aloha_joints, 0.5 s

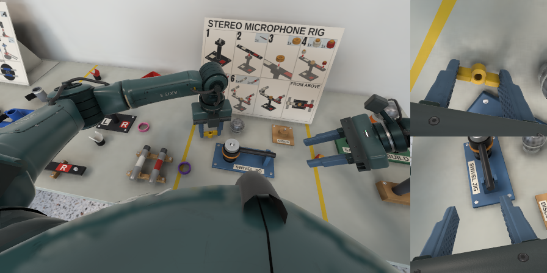R joints 21 52 -18 113 -79 83 -57, 387 -180 124, -3 75 -66, 100 4 0, 51. L joints 64 25 -76 91 -113 93 85, 467 86 24, 0 1 -100, 38 -93 -1, 47. Torso joints 323. Base. Head 13 53. Camera 102 17 493, 59 14 -80, 23 -97 0
[1.125, 0.437, -1.332, 1.588, -1.976, 1.619, 1.479, 0.42, 0.360, 0.902, -0.307, 1.976, -1.387, 1.448, -0.988, 0.46, 0.323, 0.000, 0.000, 0.000, 0.232, 0.923]

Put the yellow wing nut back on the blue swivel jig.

[1.258, 0.369, -1.320, 1.735, -1.847, 1.746, 1.492, 0.34, 0.357, 0.901, -0.308, 1.974, -1.390, 1.446, -0.992, 0.46, 0.325, 0.000, 0.000, 0.000, 0.230, 0.922]
